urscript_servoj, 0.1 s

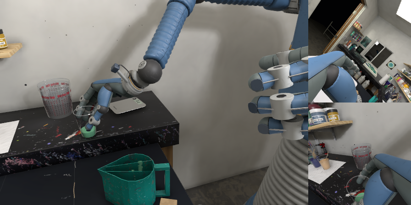R joints 100 12 39 70 54 60 -8, 967 -262 71, 64 12 -76, 26 -96 7, 65, tips 26 27 198, 37 118 200, 7 116 200, -22 111 194. L joints 142 56 19 143 -9 64 22, 659 261 363, 70 -66 -27, -70 -71 -6, 154, tips 26 17 196, 37 -167 199, 7 -168 200, -22 -169 194. Torso joints 317. Camera 934 532 477, -26 -87 -42, -95 30 -3
servoj([1.7433, 0.2113, 0.6859, 1.2238, 0.9367, 1.0529, -0.1369]) # right
rq_move(148) # right
set_thumb([0.026, 0.027, 0.198]) # right
set_index([0.037, 0.118, 0.200]) # right
set_middle([0.007, 0.116, 0.200]) # right
set_ring([-0.022, 0.111, 0.194]) # right
servoj([2.4864, 0.9697, 0.3240, 2.4943, -0.1503, 1.1092, 0.3902]) # left
rq_move(0) # left
set_thumb([0.026, 0.017, 0.196]) # left
set_index([0.037, -0.167, 0.199]) # left
set_middle([0.007, -0.168, 0.200]) # left
set_ring([-0.022, -0.169, 0.194]) # left
set_torso([0.317])

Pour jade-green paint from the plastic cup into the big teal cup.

rq_move(108) # right
set_thumb([0.026, 0.013, 0.198]) # right
set_index([0.037, 0.134, 0.200]) # right
set_middle([0.007, 0.134, 0.200]) # right
set_ring([-0.022, 0.128, 0.194]) # right
